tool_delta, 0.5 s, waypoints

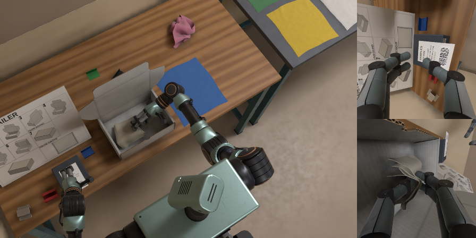R -92 1601 605, -70 50 -51, -43 -87 -25, 0, tips 0 -8 146, 12 5 147, -12 6 147. L -323 1499 357, -23 76 61, 41 64 -64, 23, tips 0 21 145, 12 -19 146, -12 -19 146. Base. Camera 2476, 6 93 37, 100 -6 0

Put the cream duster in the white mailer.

R506487501510501500500t500526484i500478488m500480489 L500500500500500500501t500500500i500499500m500500500
